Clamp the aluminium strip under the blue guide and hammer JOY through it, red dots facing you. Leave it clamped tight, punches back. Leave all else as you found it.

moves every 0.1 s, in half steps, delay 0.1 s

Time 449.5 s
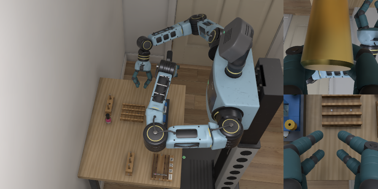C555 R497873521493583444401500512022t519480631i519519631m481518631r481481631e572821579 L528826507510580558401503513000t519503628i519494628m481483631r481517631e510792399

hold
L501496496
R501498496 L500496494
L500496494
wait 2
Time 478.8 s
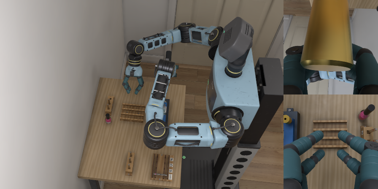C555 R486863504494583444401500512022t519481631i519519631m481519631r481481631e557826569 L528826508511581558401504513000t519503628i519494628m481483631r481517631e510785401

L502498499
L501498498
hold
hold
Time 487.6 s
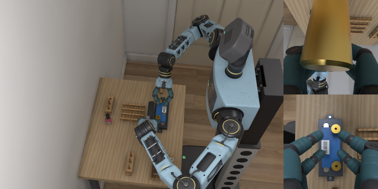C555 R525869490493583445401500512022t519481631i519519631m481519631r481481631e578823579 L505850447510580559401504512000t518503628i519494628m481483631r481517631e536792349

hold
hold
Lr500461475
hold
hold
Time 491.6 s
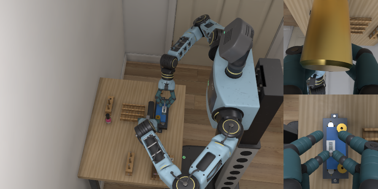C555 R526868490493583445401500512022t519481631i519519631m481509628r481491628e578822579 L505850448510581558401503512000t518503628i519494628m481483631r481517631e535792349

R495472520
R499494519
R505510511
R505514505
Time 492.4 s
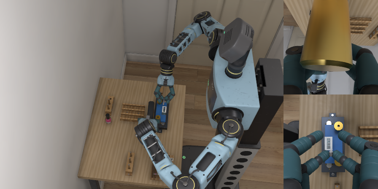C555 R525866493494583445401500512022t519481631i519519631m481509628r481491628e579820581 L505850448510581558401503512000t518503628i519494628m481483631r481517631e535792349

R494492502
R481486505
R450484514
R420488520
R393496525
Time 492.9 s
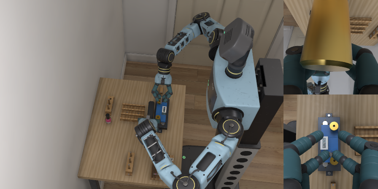C555 R518864494494583444401500512022t519481631i519519631m481509628r481491628e576821579 L506850448510581558401503512000t518503628i519494628m481483631r481517631e535792349

R379502527502500499500
R371508529
R372512531
R372516531
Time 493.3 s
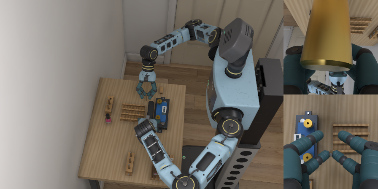C555 R497865499495583445401501511022t519481631i519519631m481509628r481491628e564827572 L505850448510581558401503512000t518503628i519494628m481483631r481517631e535792349

R372520531
R372522531
R372524531502502501500 Lm500540474
R377526529
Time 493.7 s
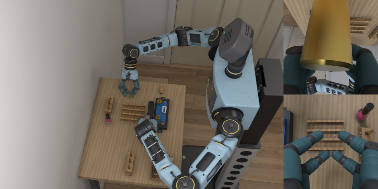C555 R476869504495583445401502511022t519481631i519519631m481509628r481491628e550828562 L505850448510581558401503512000t518503628i519494628m481483631r481517631e536792349

R391526526
R417524521
R444520515
R472512510
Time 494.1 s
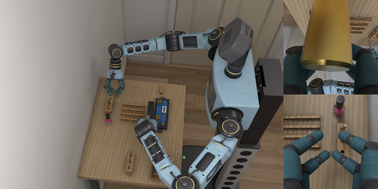C555 R460873508495583445401502511022t519481631i519519631m481509628r481491628e538825551 L505850448510581558401503512000t518503628i519494628m481483631r481517631e536792349

hold
hold
hold
hold
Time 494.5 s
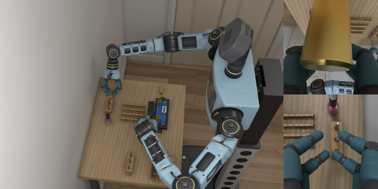C555 R458874508494584445401501512022t519481631i519519631m481509628r481491628e537824550 L505850448510581558401503512000t518503628i519494628m481483631r481517631e536792349

R494502502
R488504503
R480504503
R480506503
R486508502
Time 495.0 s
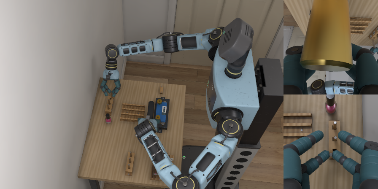C555 R455875509494584445401501512022t519481631i519519631m481509628r481491628e534823547 L505850448510581558401503512000t518503628i519494628m481483631r481517631e536792349

R494512502
R502518501
R504522501
R504526501
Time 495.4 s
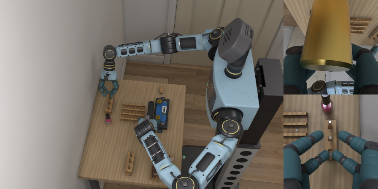C555 R454877509494584445401501512022t519481631i519519631m481509628r481491628e533822545 L505850448510581558401503512000t518503628i519494628m481483631r481517631e536792349

R504526501
R504518501
R504510501
hold
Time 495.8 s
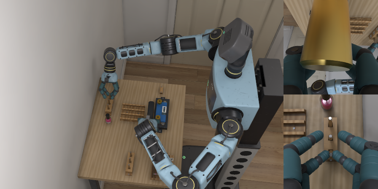C555 R454881509494584445401501512022t519481631i519519631m481509628r481491628e533823544 L505850448510581558401503512000t518503628i519494628m481483631r481517631e536792349

hold
hold
hold
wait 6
Rm500493497r500507497 L494504500
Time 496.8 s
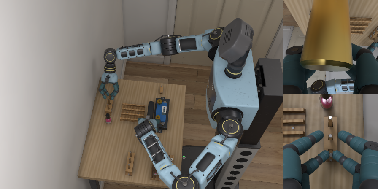C555 R454882509494584446401501512022t519481631i519519631m481509628r481491628e533823544 L505850448510581558401503512000t518503628i519494628m481483631r481517631e536792349

Rm500501500r500499500 L483512498496498501500
Rt500498500i500502500m500502500r500498500 L462528498
R502496499t500497500m500503500r500497500 L444542499494498500500
R502488499 L427558497492498500500
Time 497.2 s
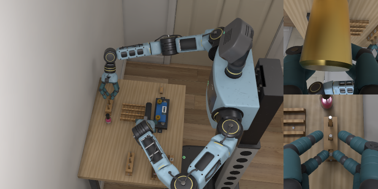C555 R454882509494584446401501512025t519479631i519521631m481512628r481489629e533823544 L500854447510581557401504512000t518503628i519494628m481483631r481517631e533793351

R504474501 L417568498e457526547
R510458508498500501500m500505501r500494501 L412576495492498502500e455528554
R523446516496500501500m500507502r500493502 L412580497492498502500e454530560
R547440535494500502500t500501500m500507502r500493502e542516557 L414586496492498502500e458538565
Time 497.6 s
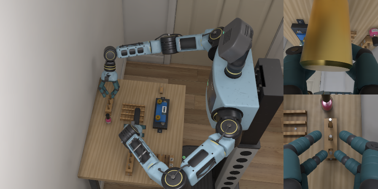C555 R455875510494583445401500512027t519478631i519521631m481517629r481483630e535823548 L484869447510583554401505511000t518503628i519494628m481483631r481517631e526798359

R571438553490500501500m500505502 L418588497492498502500e463544568
R588442571490500501500r500497501 L433588498492498502500e468546567
R598446579488500501500 L448580498492498502500e477542560
R603452582488500501500 L466564499e484534548
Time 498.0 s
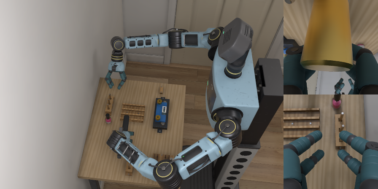C555 R467867520492581441401500513026t519479631i519521631m481520631r481480631e548826561 L473882447510585552401505511000t518503628i519494628m481483631r481517631e521806370

R603456582488500501500m500501500 L482544496e489524534
R598462577490500501500 L493524496
R589468569490498501500
R571480553490498501500 L501500498
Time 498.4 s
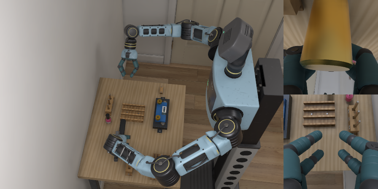C555 R483860533491577437401499514026t519479631i519521631m481521631r481479631e564824574 L471888446509585552401505510000t518503628i519494628m481483631r481517631e520809374

R550490538492498500500
R529498521
R513500509498500499500
hold
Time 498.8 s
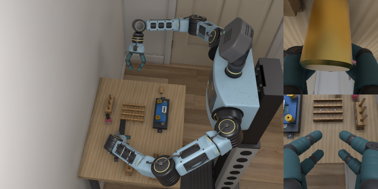C555 R489859538491575434401500513026t519479631i519521631m481521631r481479631e571822578 L471888446509585551401505510000t518503628i519494628m481483631r481517631e520809374

hold
hold
R504498499
hold
R506498498
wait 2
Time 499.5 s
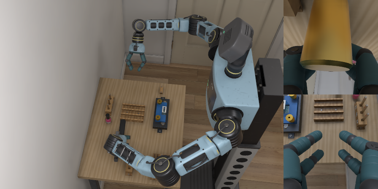C555 R489859538491575434401500513026t519479631i519521631m481521631r481479631e571822578 L471888446509585551401505510000t518503628i519494628m481483631r481517631e520809374

hold
L501504498498500501500
L501512498
L503520497
L503524497
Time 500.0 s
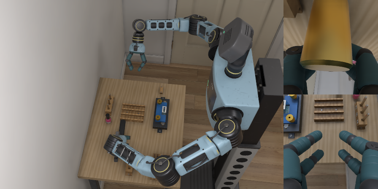C555 R489859538491575434401500513026t519479631i519521631m481521631r481479631e571822578 L471890446509585551401505510000t518503628i519494628m481483631r481517631e520810374

L503522497496500501500
L501520498
hold
hold
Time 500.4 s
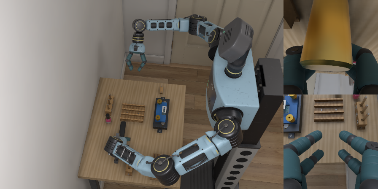C555 R489859538491575434401500513026t519479631i519521631m481521631r481479631e571822578 L471894446509586550401505510000t518503628i519494628m481483631r481517631e520812376

hold
hold
L502498499500500500500t500490494i500517490m500522490r500478490
Lt500501500i500501500m500501500r500501500
Lt500502500i500498500m500498500r500502500
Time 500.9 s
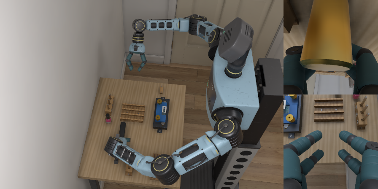C555 R489859538491575434401500513026t519479631i519521631m481521631r481479631e571822578 L471895446509586551401505510000t519505628i519493629m481482631r481518631e520812376

Lt500503500i500496500m500496500r500504500
L503498497t500513501i500488501m500490500r500509500
Lt500521502i500481501m500486500r500513500
Lt500521501i500483501m500492500r500507500
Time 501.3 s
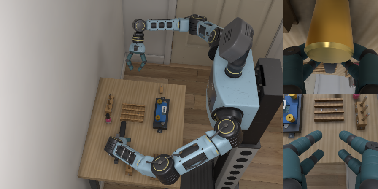C555 R489859538491575434401500513026t519479631i519521631m481521631r481479631e571822578 L471894446509586550401505510026t519521630i519479630m481471631r481528631e520812376

Lt500516501i500491501m500500499r500501500
Lt500511501m500503500
Lm500503500r500498500
hold
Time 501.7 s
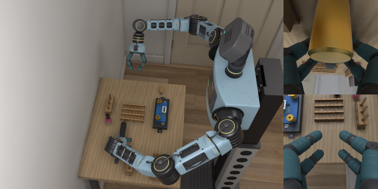C555 R489859538491575434401500513026t519479631i519521631m481521631r481479631e571822578 L471894446509586550401504510042t518532631i519473631m481473631r481528631e520812376

Lt500503501
Lt500501501
hold
Lt501500501
Lt501499501
Lt501498501
hold
Lt500498500
Lt500497500
hold
Lt501496500
hold
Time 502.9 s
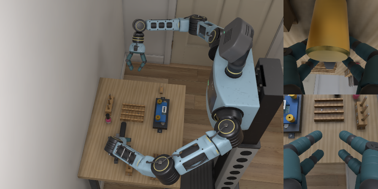C555 R489859538491575434401500513026t519479631i519521631m481521631r481479631e571822578 L470894446508586550401504510039t519529632i519473631m481473631r481528631e520812376

hold
Rt500488500i500511500m500511500r500488500 L506492498t500510500i500487500m500488500r500512500
Rt500481500i500519500m500519500r500481500 L506478498t500513499m500487500
Rr500483500 L504458499t500514499
L505440495496500499500t500505500r500505500e495462483
L513422480480500503500e491436475
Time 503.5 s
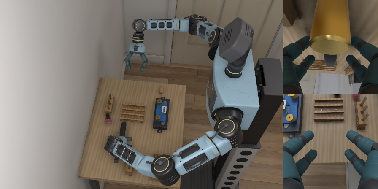C555 R489859538491575434401500513061t519461631i519538631m481538631r481462631e571822578 L471889446509586550401504510065t519542631i519461631m481461631r481539631e520809374

L524410465464500506500t500498500e492414471
L534402443450500507500
L544400426442500508500
L551402414436500507500
